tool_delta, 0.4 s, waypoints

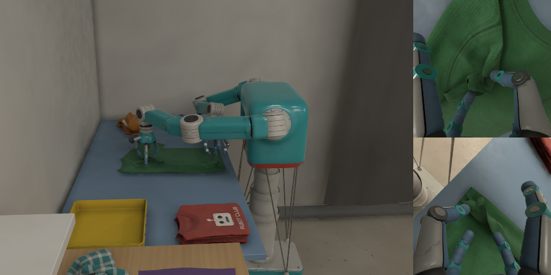R 77 714 1546, 5 77 -64, -100 -1 -9, 53, tips 0 -33 123, 75 0 122, 0 33 123, -28 0 123. L -246 746 1543, 1 100 0, -100 1 -9, 36, tips 0 25 123, 93 0 112, 0 -24 123, -90 0 114. Base. Camera 786, 2 38 92, 100 -4 0

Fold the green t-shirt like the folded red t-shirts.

R461515428501462500501t500500500i501500500m500500500r500500500 L507469448500500500499t500499500i501500499m500501500r497500497 B500500500
